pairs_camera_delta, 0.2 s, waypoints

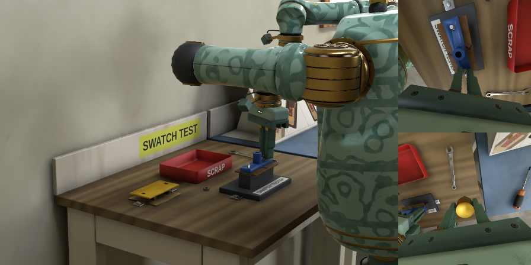R 243 -117 1825, -2 97 24, 56 -19 81, 37. L 168 50 1651, -1 97 25, -48 -22 85, 12. Base. Camera 1387, 1 -97 -24

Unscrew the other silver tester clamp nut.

R: position x=-1 y=-1 z=-1 rotation rx=+0.1 ry=+0.0 rz=-0.1 grip=-5 | L: position x=-3 y=-1 z=-3 rotation rx=+0.0 ry=-27.8 rz=-6.3 grip=-12 | base forward=+0 left=+0 turn_left=+0.0
